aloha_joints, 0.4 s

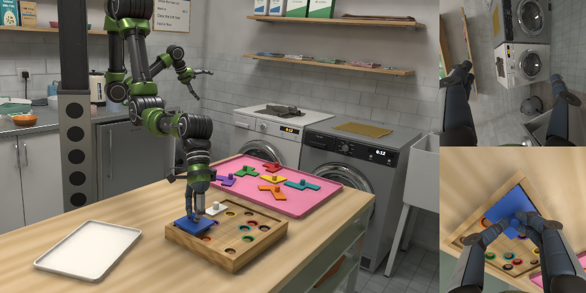R joints 78 17 83 -9 -66 -165, 178 -760 75, 0 6 -100, 4 100 6, 6, tips 0 -12 145, 12 12 146, -12 10 146. L joints 4 -8 138 -2 -106 5, 519 271 274, 88 16 -44, -44 -8 -90, 126, tips 0 75 145, 12 -74 147, -12 -74 147. Torso joints 740. Base. Camera -104 -1622 548, 35 89 -29, 94 -34 7
[0.078, -0.141, 2.406, -0.041, -1.853, 0.081, 1.00, 0.000, 0.075, 0.145, 0.012, -0.074, 0.147, -0.012, -0.074, 0.147, 1.366, 0.305, 1.456, -0.162, -1.144, -2.878, 0.05, 0.000, -0.012, 0.145, 0.012, 0.012, 0.146, -0.012, 0.010, 0.146, 0.740, 0.000, 0.000, 0.000]

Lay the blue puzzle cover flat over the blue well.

[0.079, -0.141, 2.406, -0.041, -1.852, 0.081, 1.00, 0.000, 0.075, 0.145, 0.012, -0.074, 0.147, -0.012, -0.074, 0.147, 1.365, 0.299, 1.467, -0.163, -1.148, -2.877, 0.00, 0.000, 0.002, 0.140, 0.012, -0.002, 0.140, -0.012, -0.002, 0.141, 0.740, 0.000, 0.000, 0.000]
